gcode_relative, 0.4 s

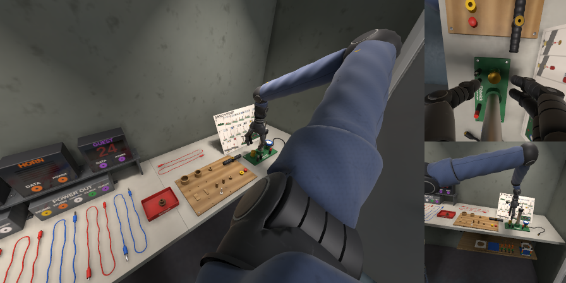R 316 -958 105, 0 0 -100, 93 -37 0, 60, tips 0 -42 176, 15 41 178, -15 41 178. Base. Head -57 33. Camera 100 -86 700, 45 -70 -55, -84 -54 0

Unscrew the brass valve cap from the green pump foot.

G91 G1 X-0.5 Y0.1 Z-4.1
